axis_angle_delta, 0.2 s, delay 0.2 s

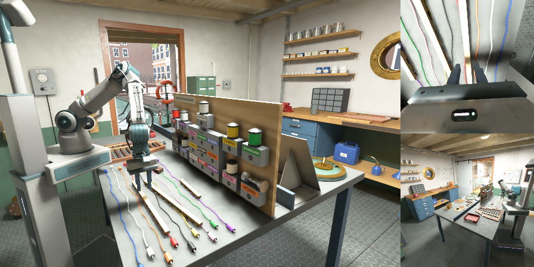R 46 -506 931, 0 1 -100, -90 44 0, 32. Base. Camera -473 -1106 1348, 82 51 -25, 53 -85 -2

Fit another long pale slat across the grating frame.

position: -1.4 -2.4 -4.4; rotation: -0.71 -0.46 0.54 0.3
base: 0.0 0.0 0.0
